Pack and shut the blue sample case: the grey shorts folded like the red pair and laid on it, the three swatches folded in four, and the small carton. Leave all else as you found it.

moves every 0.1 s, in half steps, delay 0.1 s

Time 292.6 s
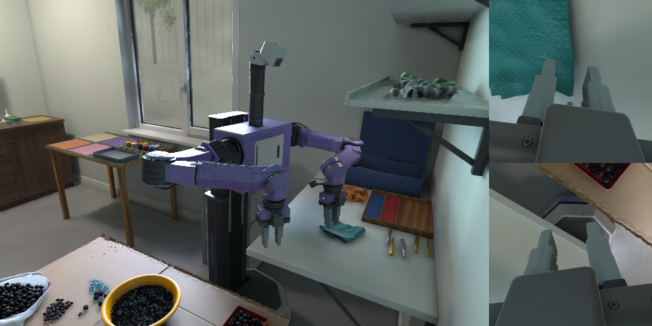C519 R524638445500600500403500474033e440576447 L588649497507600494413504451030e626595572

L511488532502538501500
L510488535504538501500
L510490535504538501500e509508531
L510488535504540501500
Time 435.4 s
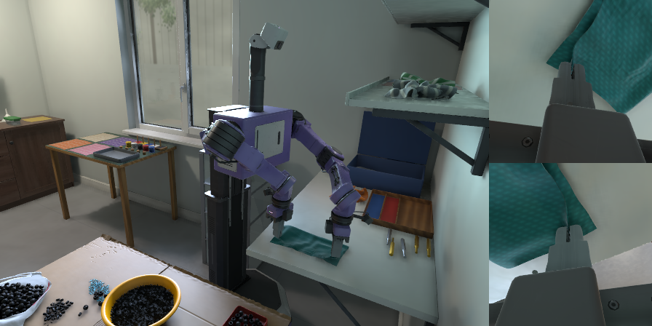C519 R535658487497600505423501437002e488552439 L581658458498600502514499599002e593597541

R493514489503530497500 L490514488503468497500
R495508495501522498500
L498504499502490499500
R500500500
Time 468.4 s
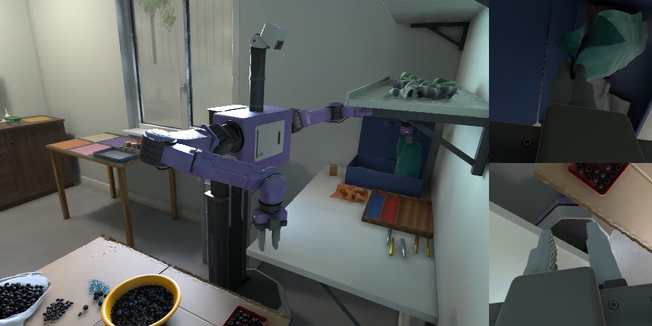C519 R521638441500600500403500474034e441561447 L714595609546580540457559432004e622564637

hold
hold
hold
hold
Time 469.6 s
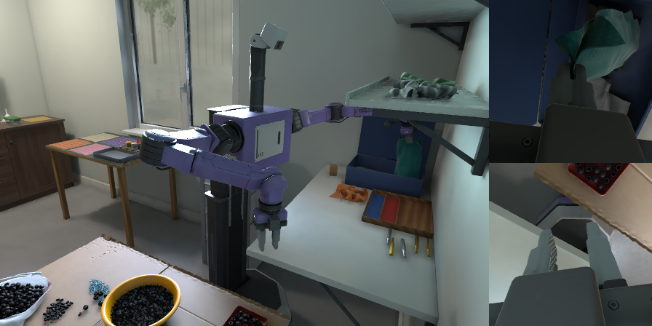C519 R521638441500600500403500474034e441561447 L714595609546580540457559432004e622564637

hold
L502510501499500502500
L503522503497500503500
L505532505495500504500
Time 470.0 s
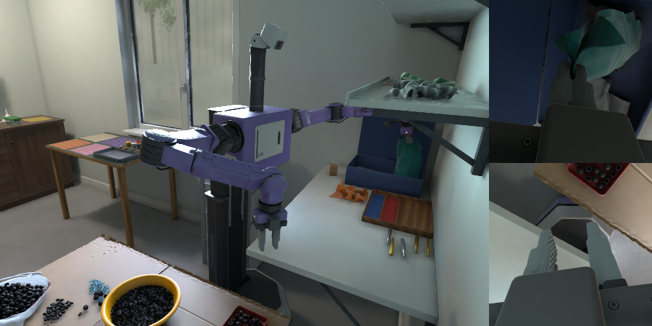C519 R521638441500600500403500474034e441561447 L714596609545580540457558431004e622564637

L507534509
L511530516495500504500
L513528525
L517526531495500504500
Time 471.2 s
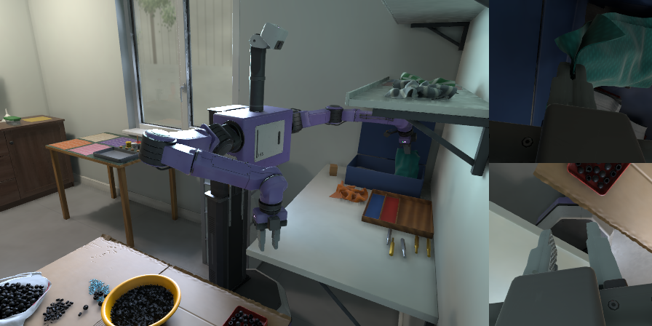C519 R521638441500600500403500474034e441561447 L723615625543585531454550426004e621567638

L527548544494502502500
L527550544494502502500
L527552544494502502500
L527552544494500500500
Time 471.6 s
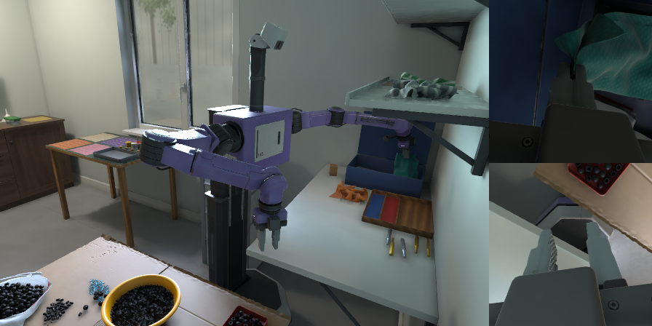C519 R521638441500600500403500474034e441561447 L727623632542587528453547425004e623569636

L524548541494500500500
L516532529
L508514514
hold
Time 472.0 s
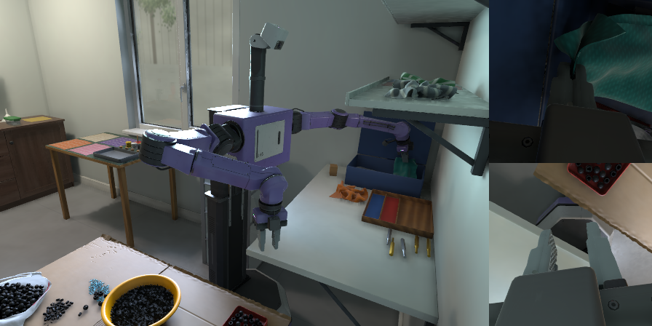C519 R522638441500600500403500474034e441561447 L731631639542588524452544424004e625572631

hold
hold
hold
L496504495
L492508488499500502500
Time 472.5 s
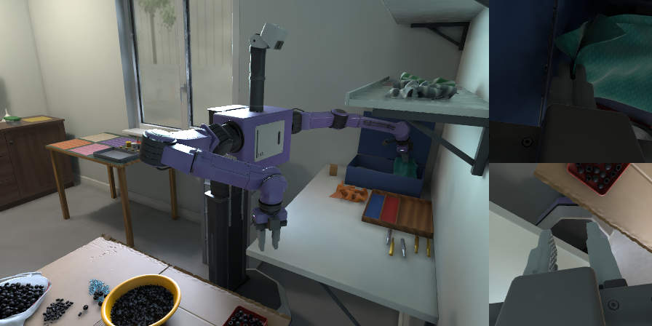C519 R521638441500600500403500475034e441561447 L732631639542587524452544424004e625572631

L488510480
L486510479497500503500
L482518472497500503500
L478526467496500507500
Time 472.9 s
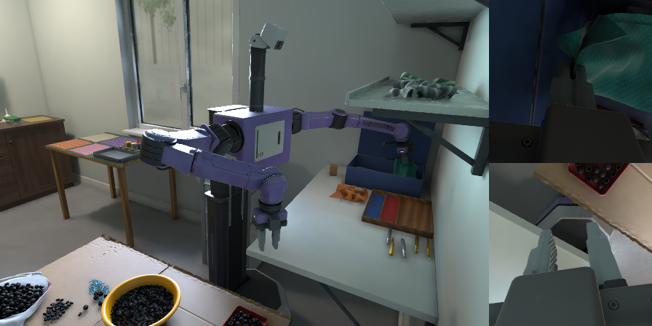C519 R521638441500600500403500475034e441561447 L730633637541588524452543423004e625572632

L477532461496498509500
L476534459494498510500
L476538459492498510500
L477542463492498510500
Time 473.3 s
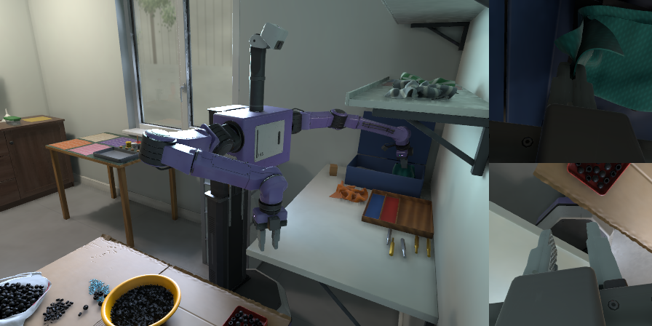C519 R521638441500600500403500474034e441561447 L726638630537590522451539422004e625572632

L478546467491498513500
L481544468491498513500
L488530478
hold
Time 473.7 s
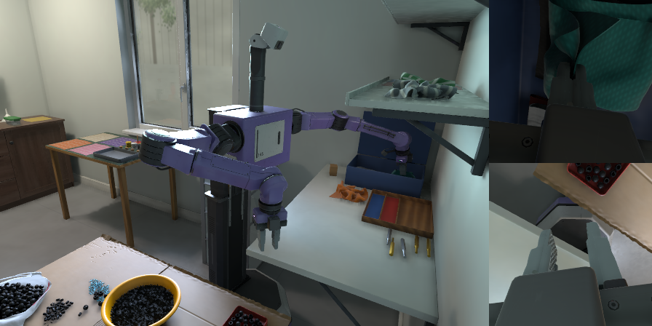C519 R521638441500600500403500474034e441561447 L722646624530594517449531420004e626574630

L498502499
hold
hold
hold
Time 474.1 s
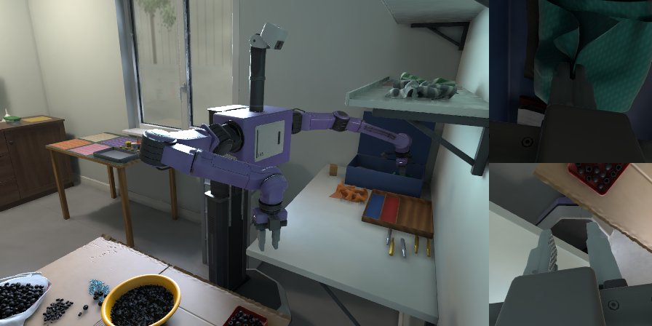C519 R521638441500600500403500475034e441561447 L722648623529594516449529419004e626574629

L508484512503500495500
L514470527506502492500
L519456540509502489500
L520456542509502489500
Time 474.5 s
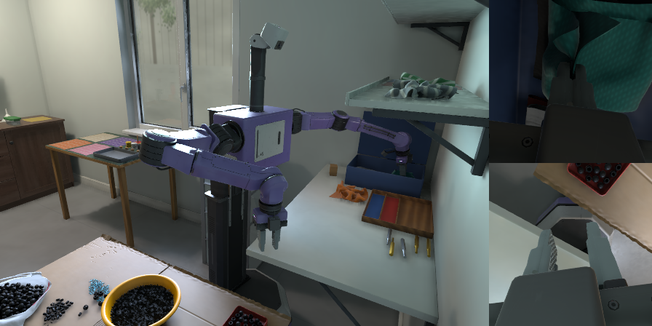C519 R522638441500600500403500474034e441561447 L723645625531593518449533420004e626574630

L522458542507502488500
L524462541506502490500
L526464543506502490500
L526464541504502491500
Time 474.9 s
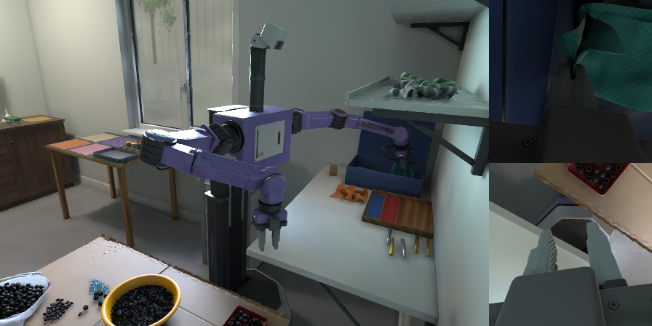C519 R521638441500600500403500474034e441561447 L727637633538590522451539422004e625572633

L519464532
L515462523
L511462518499502496500
L510462514
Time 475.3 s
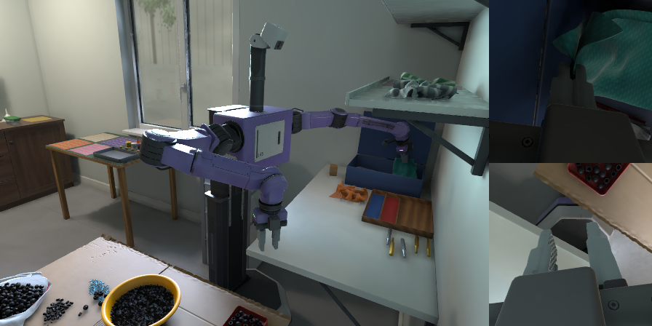C519 R521638441500600500403500474034e441561447 L730631638541589522452542423004e625571632

L505462511e498498507
L504460505498500499500
L501462504498500499500
L501462502496500499500
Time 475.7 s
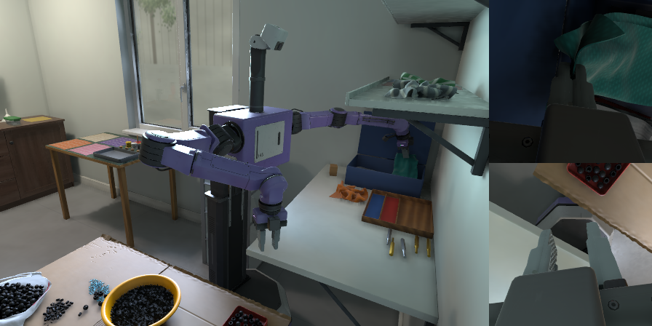C519 R521638441500600500403500475034e440561447 L731625640542588521451542423004e625570633

L501476502
L500488500
L500498500
hold
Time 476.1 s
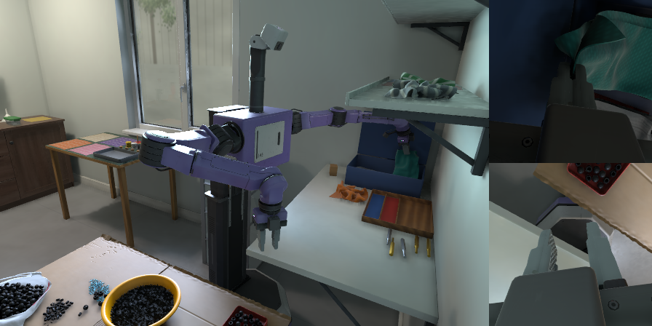C519 R521638441500600500403500474034e440561447 L731620640543588519452540422004e624569633

hold
hold
hold
hold
hold
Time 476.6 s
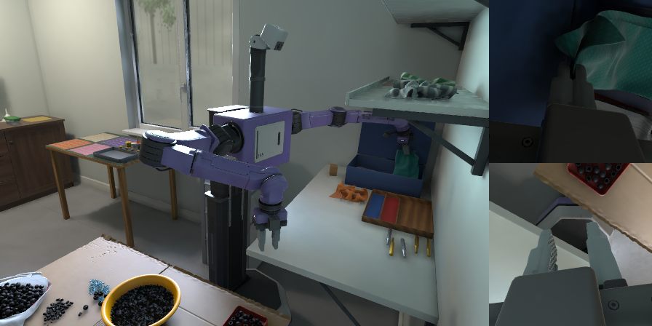C519 R521638441500600500403500474034e440561447 L731620640542588520452540422004e624569633

hold
L500512500502500499500
L501526502504500499500
L501536502506500498500
L501538502506500498500
L500536500504500501500
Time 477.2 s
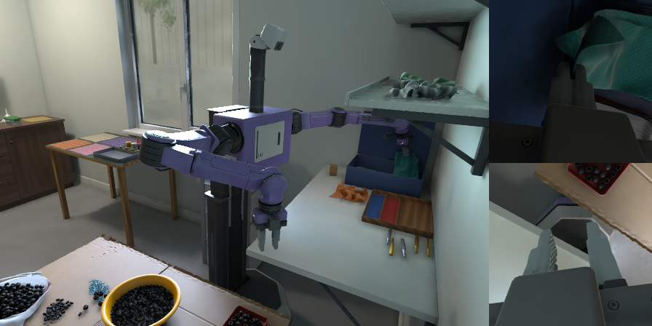C519 R521638441500600500403500474034e440561447 L732624641543588521452542423004e624570633

L499534498
L499532496502498501500
L496530495502498501500
L493524489501498502500
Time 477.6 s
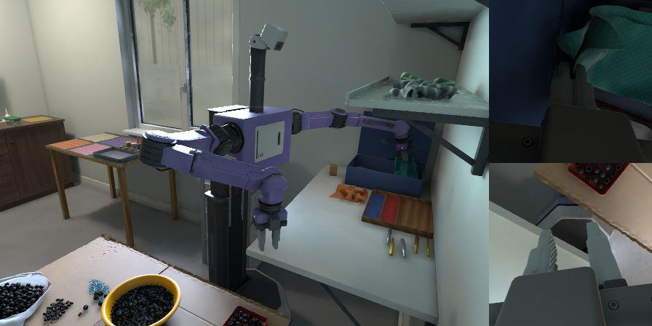C519 R521638441500600500403500474034e440561447 L732630641542588523452544424004e625571632

L489520484497500503500
L488514480495500504500
L485514477495500504500
L484518473495500505500
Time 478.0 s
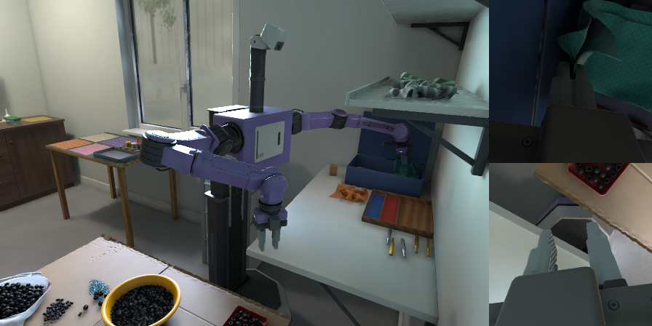C519 R522638441500600500403500475034e440561447 L730634638541588523452542423004e625572632

L481524468494498508500
L480526464492498510500
L477528463493498512500
L480528466493498512500
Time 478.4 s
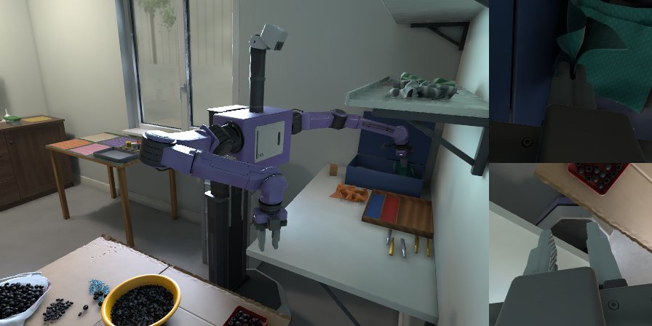C519 R521638441500600500403500474034e440561447 L727638633537591520451538421004e625572632

L482530472494498510500
L485530477496498509500
L485530477496498507500
L491520484
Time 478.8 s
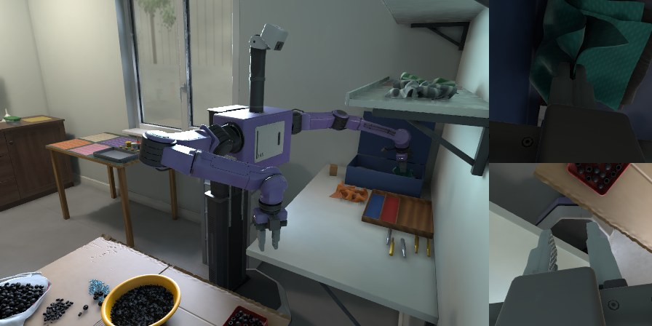C519 R521638441500600500403500474034e440561447 L724643628531593517450532420004e626573630

L496510493499500502500
hold
hold
hold
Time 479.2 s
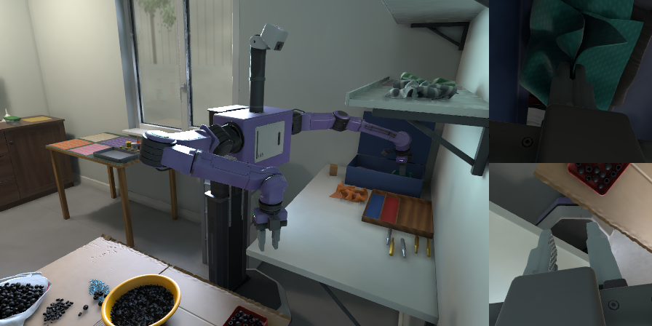C519 R522638441500600500403500474034e440561447 L723646625529594516449530419004e627574629

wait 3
L498500499
L496508493499500502500
L492516488497500505500
L491524482497498505500
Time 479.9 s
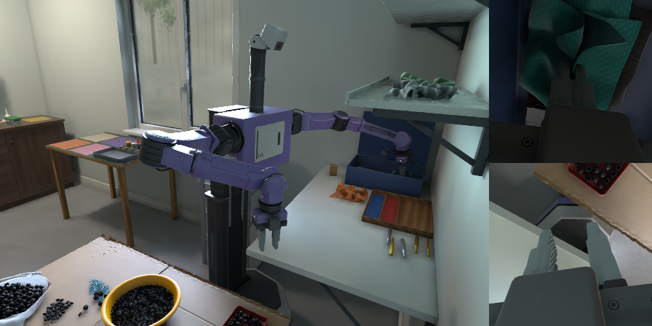C519 R521638441500600500403500475034e440561447 L723646625528595516449529419004e626574629

L491524482497498505500
L491524482495500505500
L490522486495500504500
L492522486495500504500
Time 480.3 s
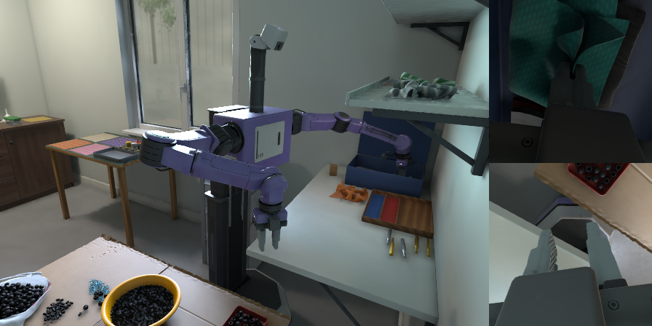C519 R521638441500600500403500474034e440561447 L721651622525596514448525418004e627575626

L492522488497500503500
L495516491497500503500
hold
L498500501
